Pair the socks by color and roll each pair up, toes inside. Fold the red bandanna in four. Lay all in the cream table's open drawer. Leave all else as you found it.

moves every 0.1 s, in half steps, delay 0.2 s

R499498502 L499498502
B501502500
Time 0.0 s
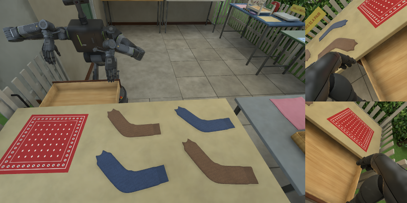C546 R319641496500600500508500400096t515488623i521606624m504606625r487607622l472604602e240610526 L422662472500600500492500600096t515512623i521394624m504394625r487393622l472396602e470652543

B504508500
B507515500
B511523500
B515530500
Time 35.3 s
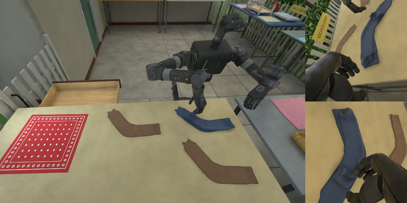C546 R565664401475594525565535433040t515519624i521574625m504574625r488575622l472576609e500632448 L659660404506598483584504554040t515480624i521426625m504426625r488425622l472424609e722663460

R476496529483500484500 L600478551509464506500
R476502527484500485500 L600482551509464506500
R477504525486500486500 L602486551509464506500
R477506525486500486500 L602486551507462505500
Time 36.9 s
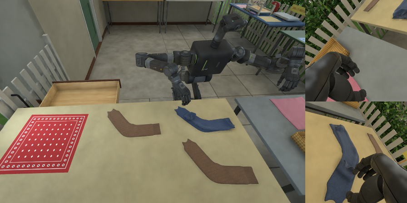C546 R552666415506600493569491428040t515519624i521574625m504574625r488575622l472576609e481637491 L716650434500600500525500597040t515480624i521426625m504426625r488425622l472424609e751655505

R497500501 L499500502
hold
hold
hold
R504540495505500504500
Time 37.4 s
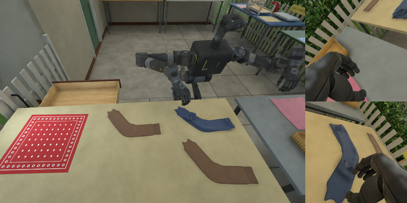C546 R552667415506600493569491428040t515519624i521574625m504574625r488575622l472576609e481637491 L716651434500600500525500597040t515480624i521426625m504426625r488425622l472424609e751655505

R506580490510500508500
R507592488510498508500
R506580490506498507500
R503556497503500503500
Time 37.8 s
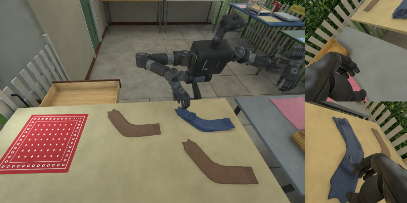C546 R552680413502600499570498428040t515519624i521574625m504574625r488575622l472576609e482637488 L716651434500600500525500597040t515480624i521426625m504426625r488425622l472424609e751655505

R502534501
R499520502
R499518502
R499512502
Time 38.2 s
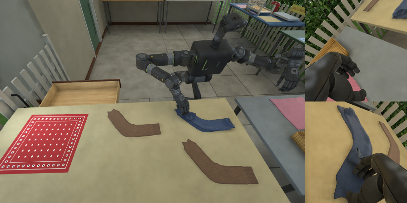C546 R553689412501600500570500428040t515519624i521574625m504574625r488575622l472576609e482638486 L716651434500600500525500597040t515480624i521426625m504426625r488425622l472424609e751655505

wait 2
Rt500501500
Rt500504500i499498501m500498501r500496500l501497500
Rt500506500i500496500m500496500r500494500l501495500
Ri500495500m500495500r500494500
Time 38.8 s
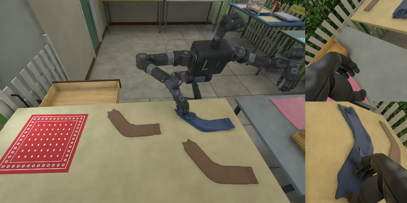C546 R553690412501600500570499428040t515519624i521574625m504574625r488575622l472576609e482638486 L716651434500600500525500597040t515480624i521426625m504426625r488425622l472424609e751655505

Rt500505500i500494500m500495500r500494499l500496500
Rt500505500i500495500m500496500r500494500l500495500
Ri500495500m500496500r500494500
Rt500505500i500494500m500495500r500495500l500495500
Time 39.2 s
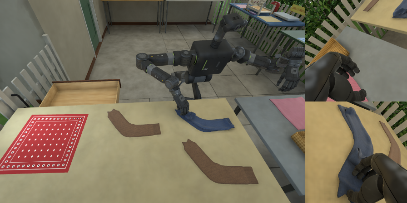C546 R553689412501600499570499428030t515524625i521569626m504569625r488567622l473570609e482638486 L716651434500600500525500597040t515480624i521426625m504426625r488425622l472424609e751655505

Rt500505500i500494500r500494500l500495500
Rt500506500i500494500m500495500r500494500l500495500
Rt500505500i500494500m500495501r500495500l500495500
Rt500506499i500493499m500495500r500494500l500495500
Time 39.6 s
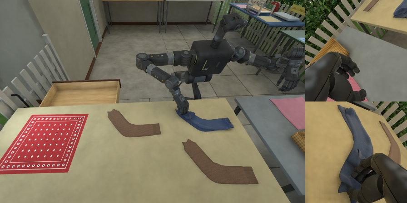C546 R553689412501600499570499428019t515529625i521563626m504563625r488558622l473563609e482638486 L716651434500600500525500597040t515480624i521426625m504426625r488425622l472424609e751655505

Rt500506500i500493500m500495500r500494500l500494500
Rt500505500i500494500m500495500r500494500l500494500
Rt500505500i500494500m500495500r500494499l500494500
Rt500506500i500493499m500495500l500494500
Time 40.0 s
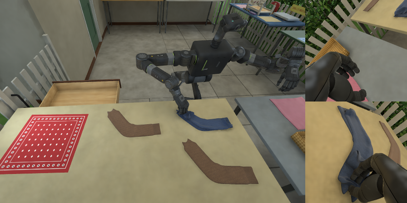C546 R553689412501600499570499428007t515535625i521557626m504557625r488552622l472557610e482638486 L716651434500600500525500597040t515480624i521426625m504426625r488425622l472424609e751655505

Rt500506500i500493499m500495500l500495500
Rt500507500i500494498m500495500r500499500
Rt500503499i499498499m500494500
Rt500508497i499495498m500498499
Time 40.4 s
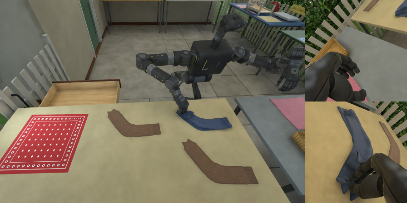C546 R553689412501600499570499428000t515538626i522552626m504553626r488547621l472550610e482638486 L716651434500600500525500597040t515480624i521426625m504426625r488425622l472424609e751655505

Rt501517494i499491496m501496497
R497508503502500501500t503525491i499488495m501495497
Rt503527490i498487495m501494497
hold
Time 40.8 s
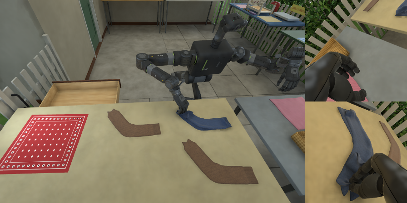C546 R553689412500600500570499428000t515538625i522549625m504550625r488547621l472549610e482638486 L716651434500600500525500597040t515480624i521426625m504426625r488425622l472424609e751655505

hold
Ri500486494
hold
R498504499503500503500
R505486493511500511500
R512464485520500519500
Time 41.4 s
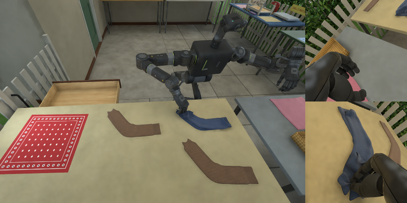C546 R553689412500600500570500428000t513539625i519551626m504551625r488547621l472549610e482638485 L716651434500600500525500597040t515480624i521426625m504426625r488425622l472424609e751655505

R520452478525500523500
R525454475526500526500e541492391
R531462471528500528500 Le502496505
R532468468528500528500
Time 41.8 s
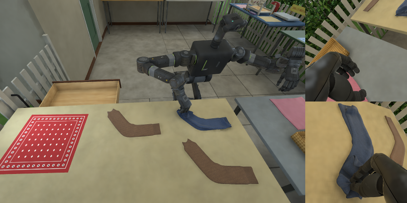C546 R555683409487598514568519430000t513540625i520552626m504551626r488547621l472549610e488638468 L716651434500600500525500597040t515480624i521426625m504426625r488425622l472424609e751656505

R537478467529500529500
R538488463528500528500
R540494460528500528500
R540498460528500526500 L499498502
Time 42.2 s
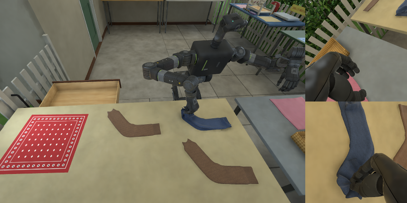C546 R562677403467588534561547437000t513540625i520552626m504551626r488547621l472549610e503634445 L716651434500600500525500597040t515480624i521426625m504426625r488425622l472424609e751655506

R539506462526498526500
R539518462526498526500
R539526462526500526500e605494443
R536528465523500524500e603488453
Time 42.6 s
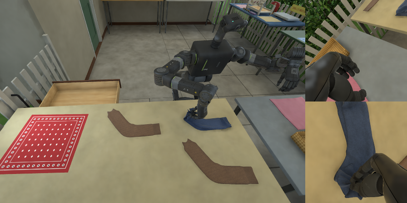C546 R570677395452572550550569449000t513540625i520552626m504551626r488547621l472549610e523633430 L716651434500600500525500597040t515480624i521426625m504426625r488425622l472424609e751655506

R521516478513498516500e566492475
Re528498490
R497498501
hold
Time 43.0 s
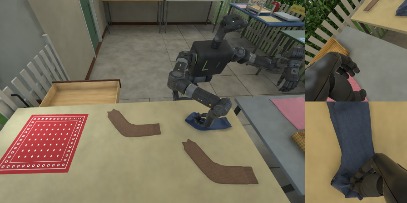C546 R576681389442557559540583460000t513540625i520552626m504551626r488547621l472549610e537632423 L717651433500600500525500597040t515480624i521426625m504426625r488425622l472424609e751655506

hold
hold
R497500501t504520492i500488495m500496497r500502501l500502500
Rt502504497i502502499m500507499r499512502l498509501
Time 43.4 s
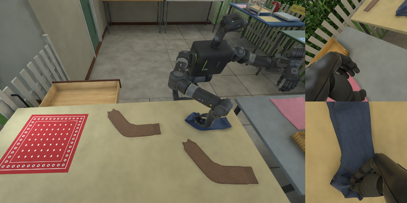C546 R575681389442557559540582459000t513540625i520552626m504551626r488547621l472549610e537631423 L716651434500600500525500597040t515480624i521426625m504426625r488425622l472424609e751655506

Rt502486499i502517500m500518500r499521501l499522501
Rt501479500i501520500m500515500r500522500l499523500
R499498502t501478500i500519499m500515500r501515499l501514499
Rt500489500i500509499r501509499l502507499
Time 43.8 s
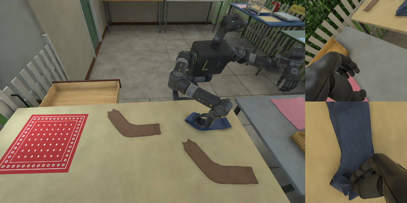C546 R575681389442557559540582459012t515535624i521561626m504563625r487562623l470564611e537632423 L716651434500600500525500597040t515480624i521426625m504426625r488425622l472424609e751655506

Rr500504499l502504499
hold
hold
hold
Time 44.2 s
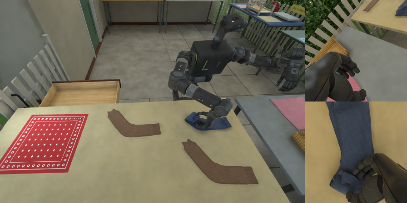C546 R575681389442557559540582459040t515519624i521574625m504573625r487575622l473576609e537632423 L716651434500600500525500597040t515480624i521426625m504426625r488425622l472424609e751655506

R504496495
R514494486e529484492
R521490478502500501500e546480488
R523488475e550488488
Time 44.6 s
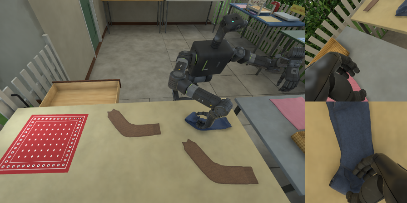C546 R577681388442557559540582459040t515519624i521574625m504574625r487575621l473577609e539630423 L716651434500600500525500597040t515480624i521426625m504426625r488425622l472424609e751655506

R518476481495500496500
R507452492484500485500
R495434502475500477500
R487430510470502473500
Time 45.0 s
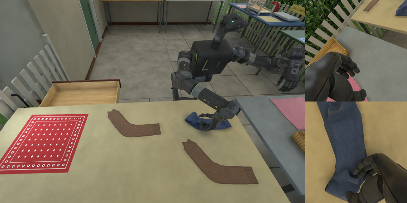C546 R581677384443559558541581458040t515519624i521574625m504574625r487575621l473577609e543627422 L717651433500600500525500597040t515480624i521426625m504426625r488425622l472424609e751655506

R485444516471502471500
R481464520472500472500
R478476523472500472500
R475480525472500472500
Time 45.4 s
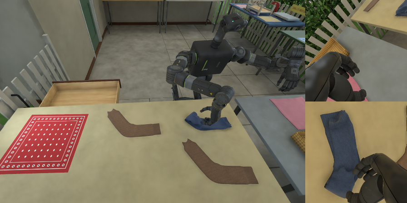C546 R579666385457579544555561443040t515519624i521574625m504574625r487575621l473577609e526623429 L716651434500600500525500597040t515480624i521426625m504426625r488425622l472424609e751655506

R475478525472500472500
R474480526472500472500
R467488528472500472500
R457500532472500472500
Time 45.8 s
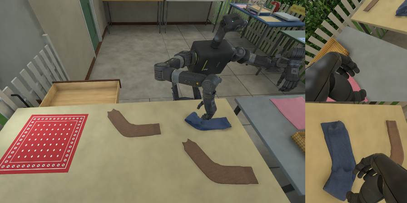C546 R575662390477595523566532432040t515519624i521574625m504574625r487575621l473577609e509626440 L716651434500600500525500597040t515480624i521426625m504426625r488425622l472424609e751655506

R449506536472500472500
R447510537472500472500
R447510535471500471500
R447512535472500472500
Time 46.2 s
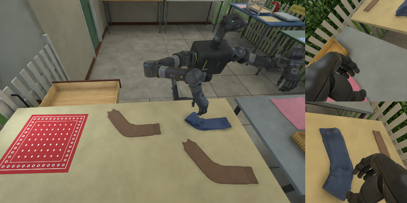C546 R567663395494600505570508429040t515519624i521574625m504574625r487575621l473577609e492633460 L716651434500600500525500597040t515480624i521426625m504426625r488425622l472424609e751655506

R459508527478502479500
R479504515489502489500
hold
hold
